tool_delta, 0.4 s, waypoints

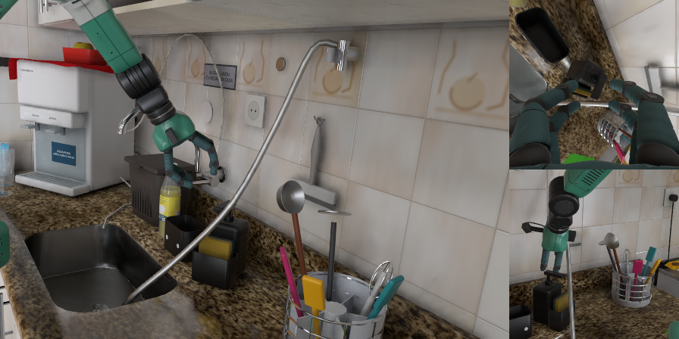R -105 236 955, 53 82 22, 83 -55 6, 45, tips 18 -31 147, 18 31 147, -18 31 147, -18 -31 147. Camera 486, 2 22 98, 100 -9 0

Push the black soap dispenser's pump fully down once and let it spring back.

R502505505500500499494t500505500i500495500m500495500r500505500
